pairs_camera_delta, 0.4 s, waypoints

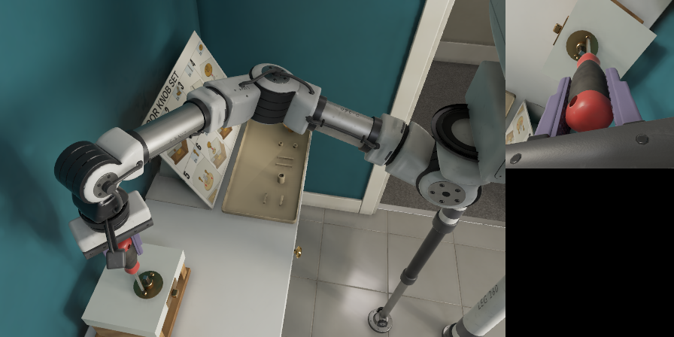R -218 146 720, -2 63 77, -83 43 -37, 33. Base. Camera 926, -1 -65 -76

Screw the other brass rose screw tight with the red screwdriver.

position x=+0 y=+1 z=+2 rotation rx=+0.1 ry=+33.3 rz=+39.3 grip=-9 | base forward=+0 left=+0 turn_left=+0.0
